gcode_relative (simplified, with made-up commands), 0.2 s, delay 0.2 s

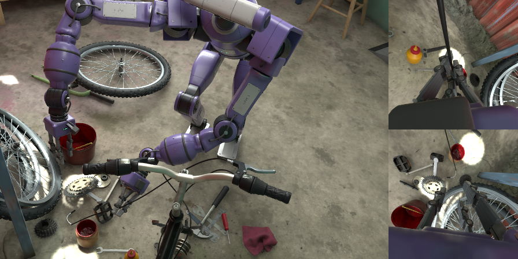R 646 -473 364, 20 10 -97, 86 -50 12, 38. L 717 -218 208, 86 -20 -47, 21 -71 67, 0. Camera 1585 236 1664, -69 -15 -71, -31 95 10

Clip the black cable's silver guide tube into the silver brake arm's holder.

T1 G91 G1 X-1.5 Y-1.9 Z-3.0 A-0.5 B0.1 C-0.5 S38.2
T2 G91 G1 X4.4 Y-5.8 Z8.0 A-1.9 B-0.1 C2.8 S0.4
